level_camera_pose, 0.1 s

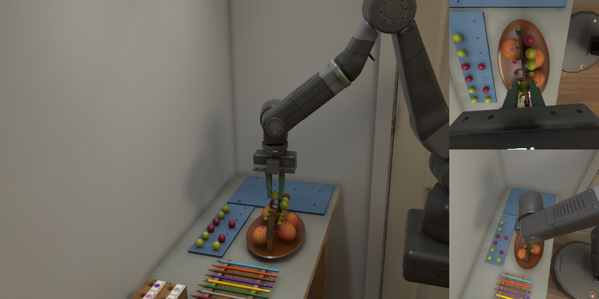R 113 565 1188, 0 100 0, 96 0 -27, 20. Camera 703, -2 34 94, 100 5 0
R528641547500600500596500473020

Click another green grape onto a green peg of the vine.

R532645547500600500597500474000
